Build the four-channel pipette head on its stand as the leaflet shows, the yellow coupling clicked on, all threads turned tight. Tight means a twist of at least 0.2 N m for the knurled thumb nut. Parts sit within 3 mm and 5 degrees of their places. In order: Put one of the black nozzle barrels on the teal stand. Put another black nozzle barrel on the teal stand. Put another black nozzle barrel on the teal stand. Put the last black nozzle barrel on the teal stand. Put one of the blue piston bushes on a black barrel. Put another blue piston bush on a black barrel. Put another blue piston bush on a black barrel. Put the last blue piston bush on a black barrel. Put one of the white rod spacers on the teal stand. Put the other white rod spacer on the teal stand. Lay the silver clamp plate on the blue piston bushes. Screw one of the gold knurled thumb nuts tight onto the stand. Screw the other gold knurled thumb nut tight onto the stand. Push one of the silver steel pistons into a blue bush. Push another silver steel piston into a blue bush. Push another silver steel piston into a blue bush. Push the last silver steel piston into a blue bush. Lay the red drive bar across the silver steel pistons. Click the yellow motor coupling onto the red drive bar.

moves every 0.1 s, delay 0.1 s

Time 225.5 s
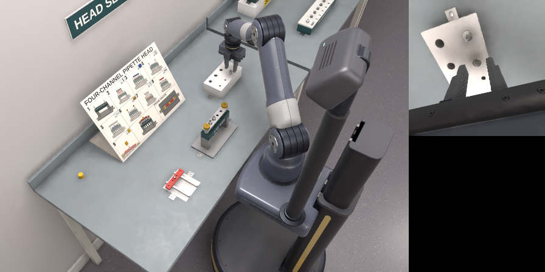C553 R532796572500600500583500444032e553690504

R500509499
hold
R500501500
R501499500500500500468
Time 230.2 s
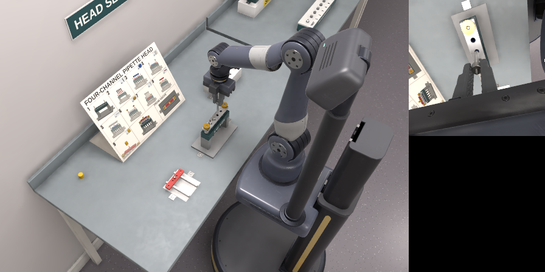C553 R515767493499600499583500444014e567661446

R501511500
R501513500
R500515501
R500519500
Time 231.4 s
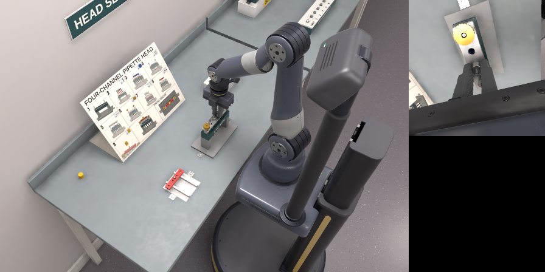C553 R515784493499600499582500443014e558663455

hold
R500505500
R500500500500499500514
R500499500
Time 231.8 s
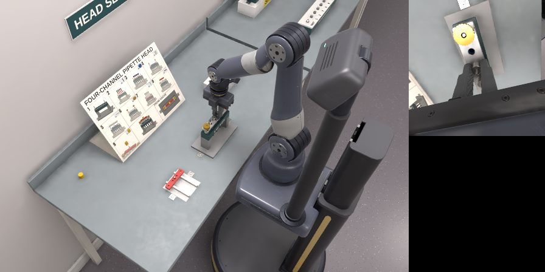C553 R515784493499600499582500443014e558664455

hold
hold
R501497501
R501489501
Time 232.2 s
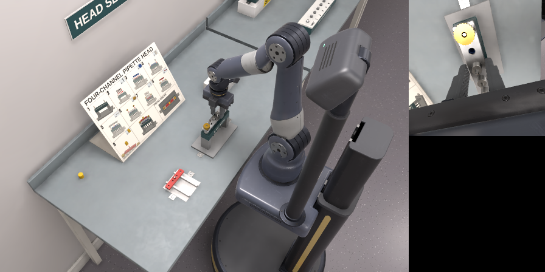C553 R515784493499600499583500444028e558663454

R501478501
R502470505
R504469512499501500504
R508480528
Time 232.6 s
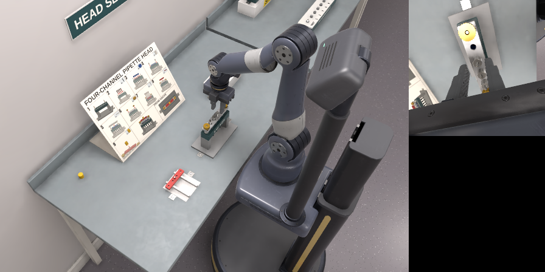C553 R515775494499600499583500444028e563662450

R512494543500500500500
R514503549
R515506550
R514507549501500499500
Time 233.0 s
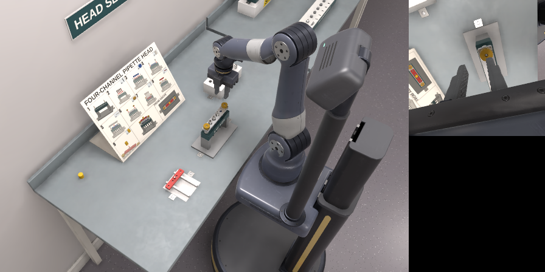C553 R519771510499600498583500444032e562663456

R514508548
R514509549
R514509548
R513510548
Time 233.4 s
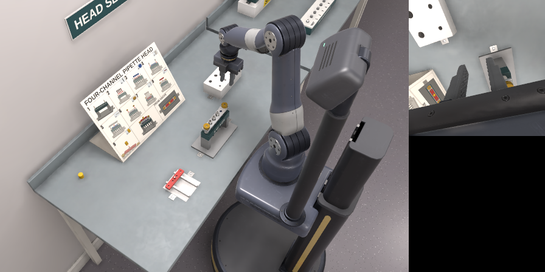C553 R526774532499600498583500444032e558668470

R513510548
R514511548
R514511547
R514512547501500499500
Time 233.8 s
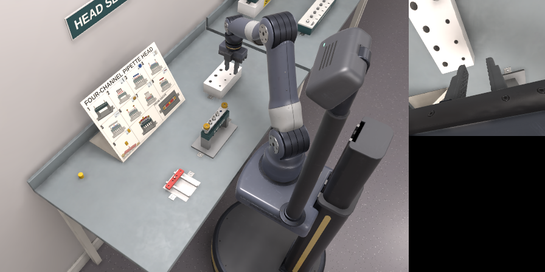C553 R532779553499600499583500444032e557675486

R513513546
R512514542501500500500
R510514535
R507513525
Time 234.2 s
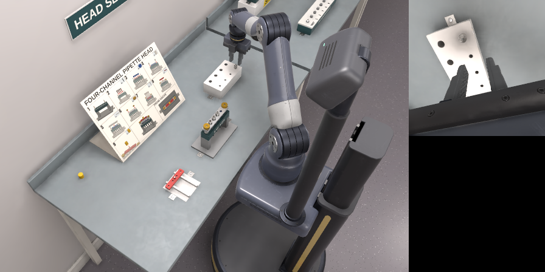C553 R537785573500600499583499444032e557686501

R504510515
R502505507
R501501501
hold
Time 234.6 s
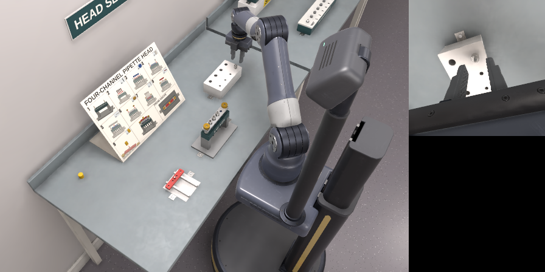C553 R539789581500600499583500444032e557693508

hold
hold
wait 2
R500499498
hold
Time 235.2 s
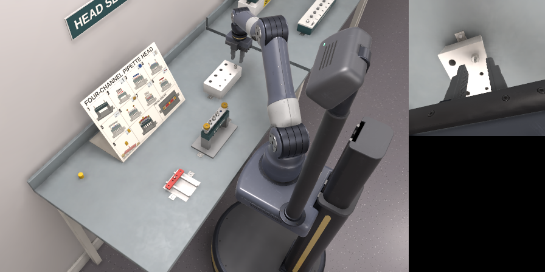C553 R539789581500600500583500444032e557693507

hold
hold
R498509500
R497518501
R498521501
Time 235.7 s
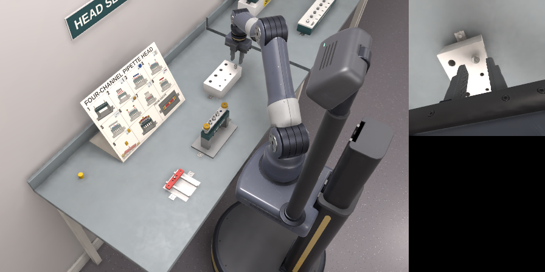C553 R539792581500600500583500444032e557693508

R500518500
R500514499
R500509499
R500504499
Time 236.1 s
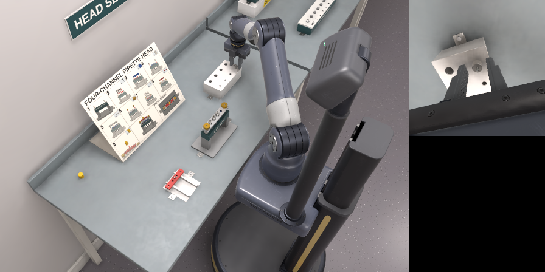C553 R538799581500600499583500444032e556697511

hold
hold
R501499499500500500468
hold
hold
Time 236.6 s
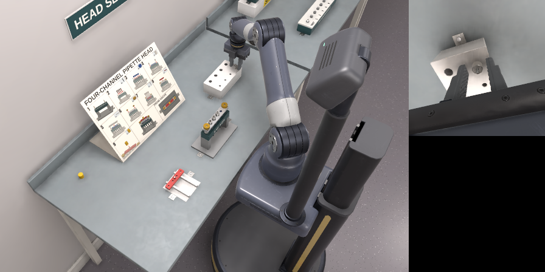C553 R538800581500600500583500444028e556698511

hold
hold
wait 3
R500488499
R500476499
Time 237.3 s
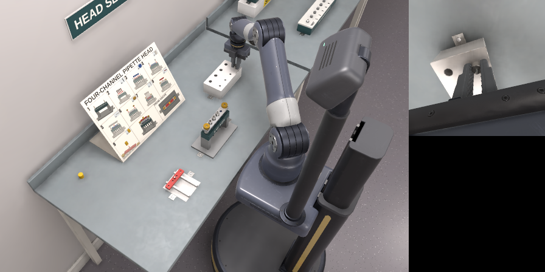C553 R538800581500600500583500444014e556698511

R500463499
R500457496
R497458483
R493465468
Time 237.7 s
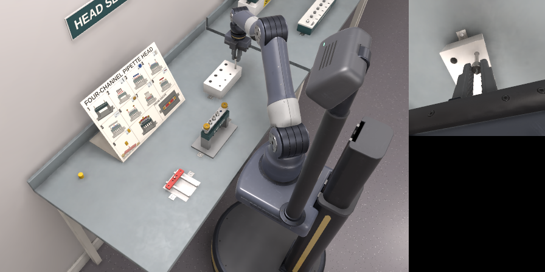C553 R538786581500600500583500444014e557692506

R490471458
R489476454500500500500
R489478452
R489479451
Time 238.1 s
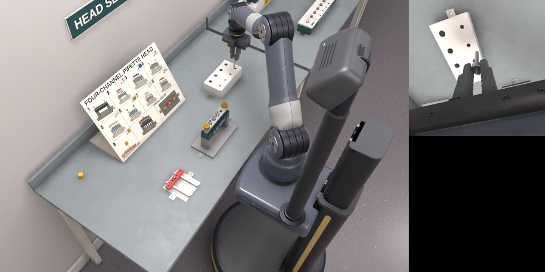C553 R534773565500600500583500444014e557678491

R489481450
R489483451
R489484451
R488485451
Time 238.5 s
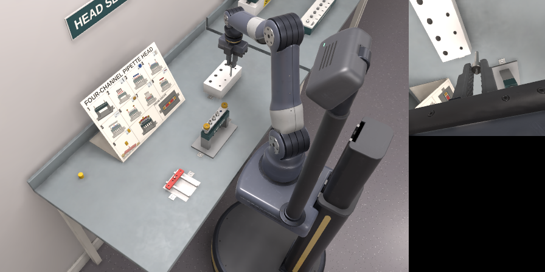C553 R529765543500600500583500444014e559668473

R488486450
R488488449
R488491449
R489495451
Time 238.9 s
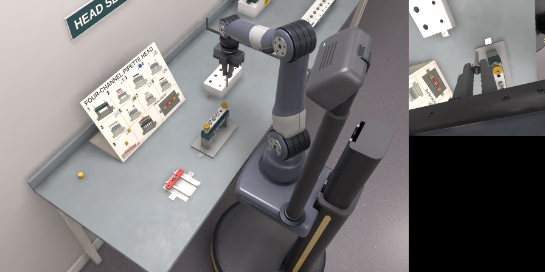C553 R524759521500600500583500444014e564663456

R490502455
R491509462
R494514476
R497515489
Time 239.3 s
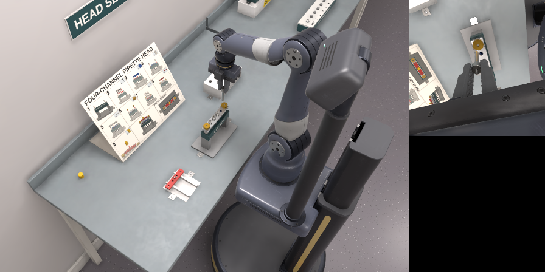C553 R519759502500600500583500444014e569661445

R499510497
hold
R500500500
R500499500
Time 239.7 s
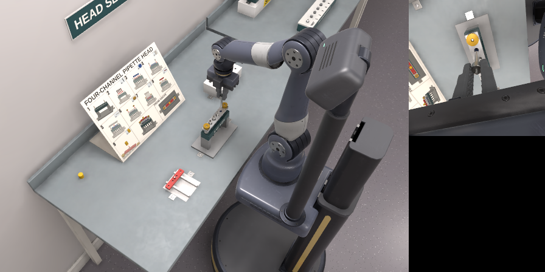C553 R518764499500600500583500444014e568661446

hold
hold
R501500501
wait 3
R500504500
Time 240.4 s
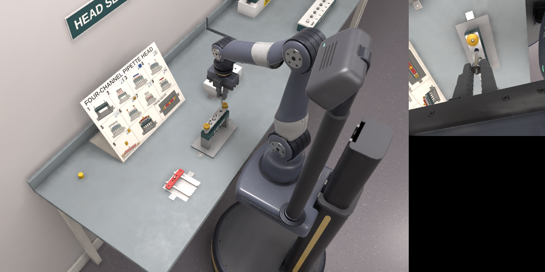C553 R518764499500600500583500444014e568661446

R499508500
R500510500
R500510500
R500510500
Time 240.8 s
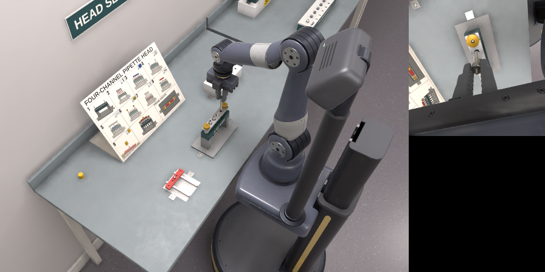C553 R518767499500600500583500444014e567661447

R500511500
R501513500
R501515501
R501519501
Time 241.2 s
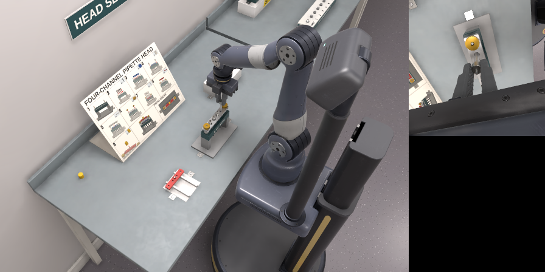C553 R518772499500600500583500444014e565662449

R501523501
R500523501
R500522501
R501519501
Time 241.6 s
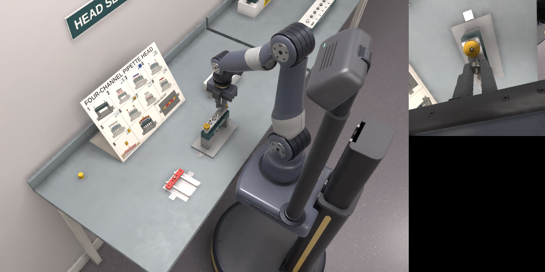C553 R518780499500600499583499444014e561663454

R501515500
R501512500
R501511500
hold
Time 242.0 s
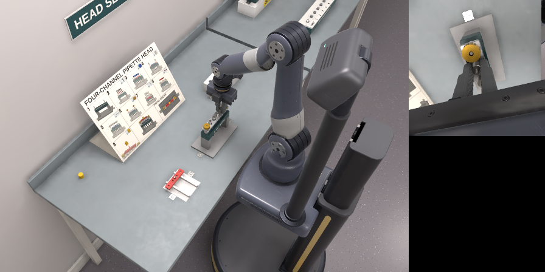C553 R518783499500600500583500444014e558664456

R501511500
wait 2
R501505500
R501500500500500500514
R501499500
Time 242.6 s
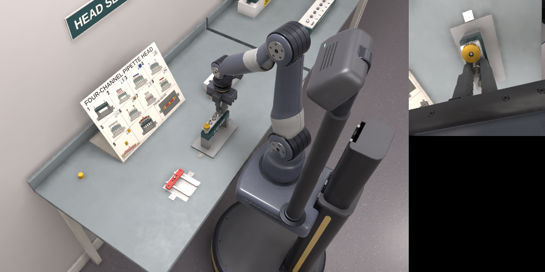C553 R518784499500600500583500444014e558664456

hold
hold
R500497500
R500488500
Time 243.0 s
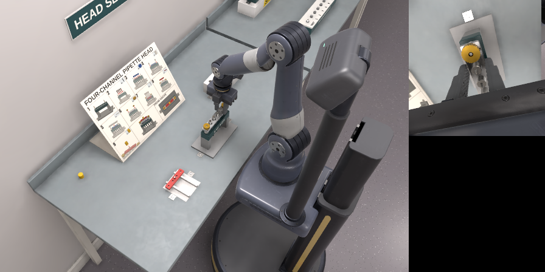C553 R518784499500600500582500443028e559664456

R500478499
R496470494
R490467487500500500510
R482479474
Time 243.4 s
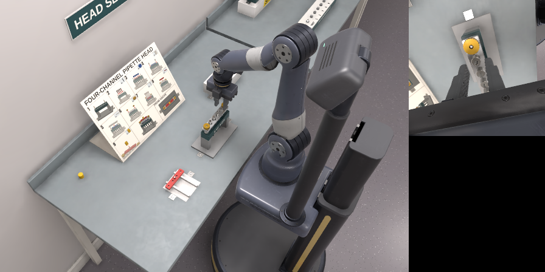C553 R518775498500600500582500443028e563662451

R474495463
R470508459
R470514459
R471517460
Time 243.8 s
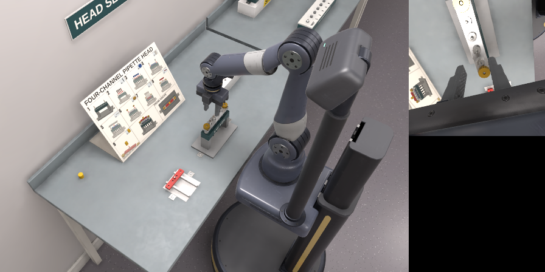C553 R507771484500600501583500444038e564662446

R472519461
R472521461
R472523461
R472524462
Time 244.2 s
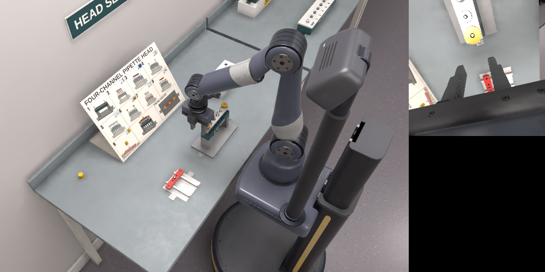C553 R495779466501600501583500444038e554663446

R473525463
R473526463
R474527465
R477527469
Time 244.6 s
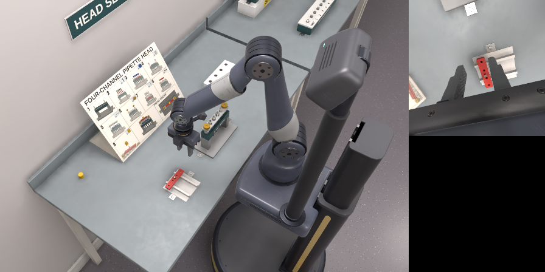C553 R483789450501600501582500443038e539668443

R480525473
R486521481499500501500
R492516489
R497509495
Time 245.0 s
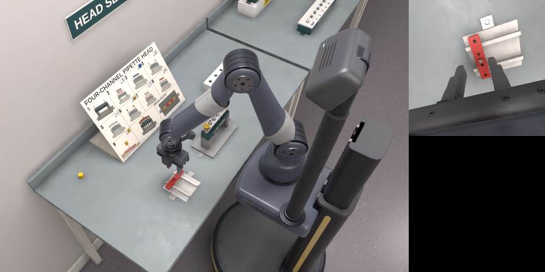C553 R474800438501600501582500443038e526674439

hold
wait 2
R501499501
hold
R502499501
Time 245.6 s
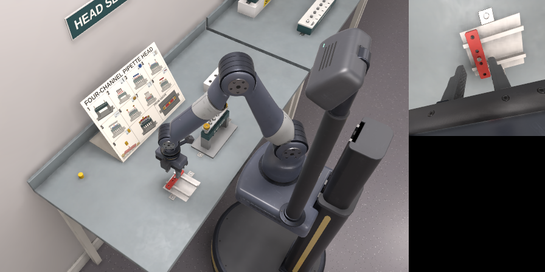C553 R473803437500600500582500443038e524676438

hold
R501499501
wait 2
R502509499500499500500
R503518498500498500500
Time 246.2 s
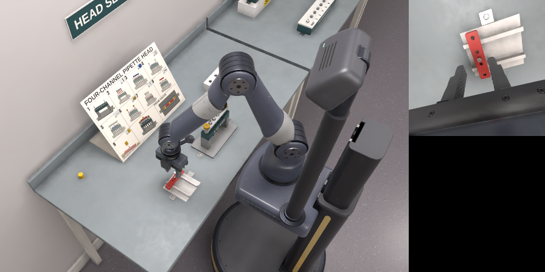C553 R473803437500600500583500444038e524676438

R503521498
R502518499
R501514500
R501509501
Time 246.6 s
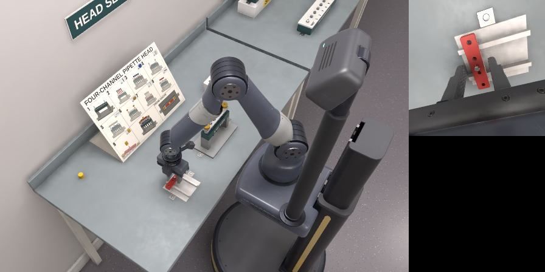C553 R474811436500600500583500445038e518680438

R501505501
hold
hold
R501499500500500500462
hold
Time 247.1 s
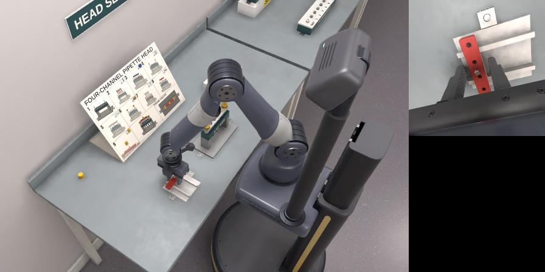C553 R474813436500600500583500445038e516681438

hold
R501499501
hold
hold
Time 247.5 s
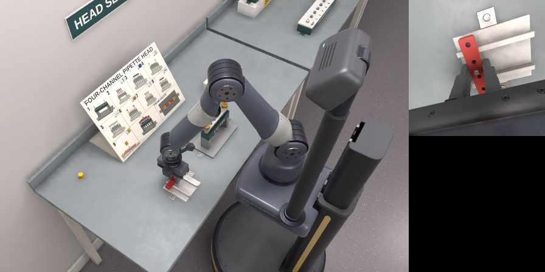C553 R474813436500600500583500445021e516681438

hold
hold
R502488501
R503476503
R507466509
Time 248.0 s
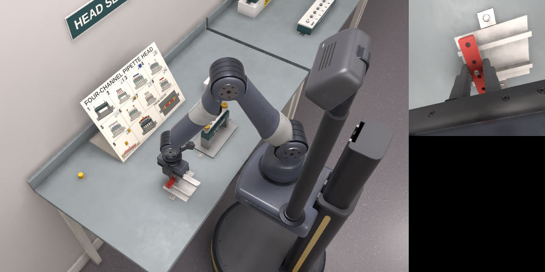C553 R474810436500600500583500445021e518680438

R511460515
R517458523
R521461528500501500500
R524464533
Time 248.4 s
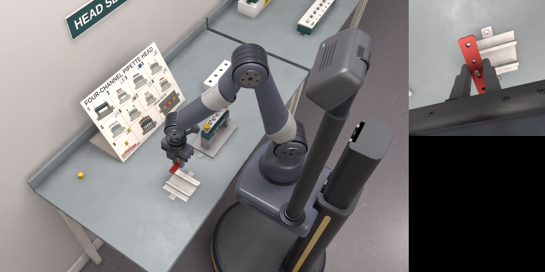C553 R479793444500600500583500445021e532671441

R526468536
R528472539
R529476539
R529479541
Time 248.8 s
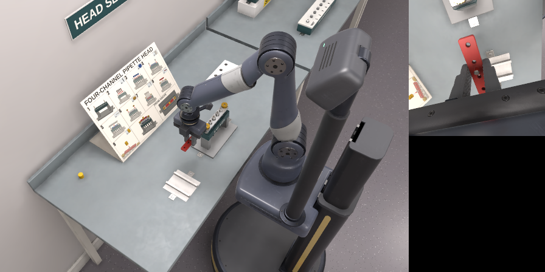C553 R491780460500600499583500444021e550664445

R530483541
R531486543
R531489543501501499500
R528495540
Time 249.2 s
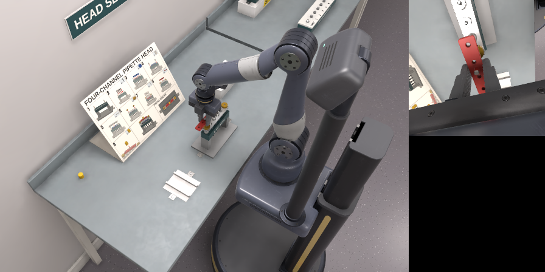C553 R504773477499600499583500444021e562662446

R524501535
R517508525
R510512514
R504508506
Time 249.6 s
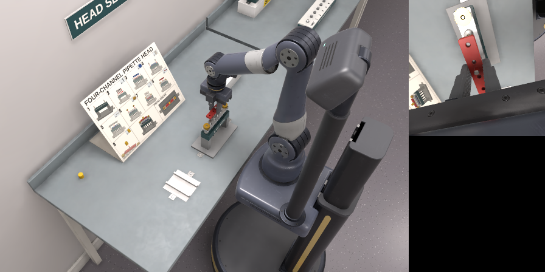C553 R513774490500600500583500443021e564662448

R501502502
R500500501
hold
hold
hold
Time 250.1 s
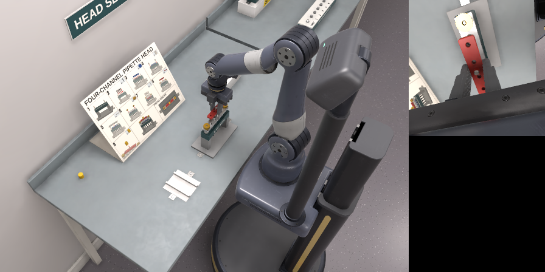C553 R513775491500600500583500444021e563662449

R500500500
hold
R500500500
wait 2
R501504499500499500500
R501508498
R500509498
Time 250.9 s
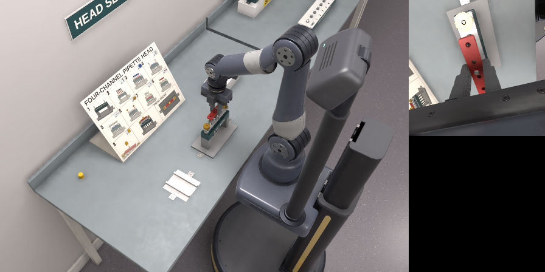C553 R513777491500600500583500444021e562662449

R500507499
R501506500
R501506500
R500506500
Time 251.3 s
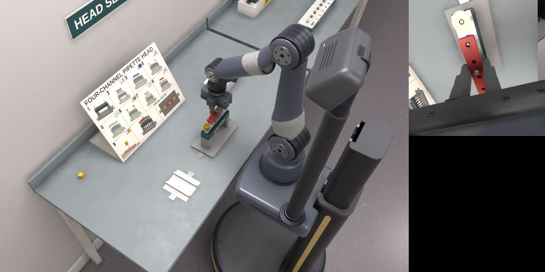C553 R513780490500600500583500444021e560663451

R500505501
hold
hold
R500500500
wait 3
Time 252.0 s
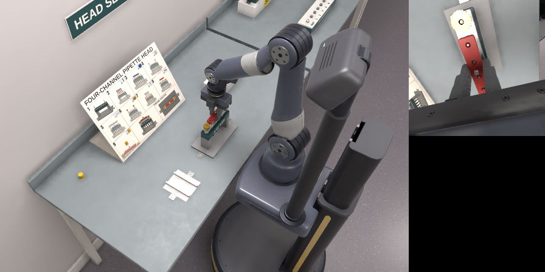C553 R513781490500600500583500444021e559663452

R501500500500500500513
hold
hold
hold
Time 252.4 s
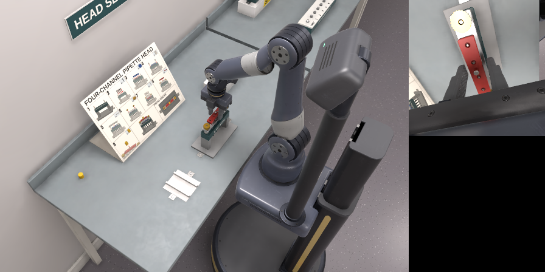C553 R513781490500600500583500444034e559663452

R500499501
R500491500
R500481500500499500500
R490476496501493499503
R476476490503485498500
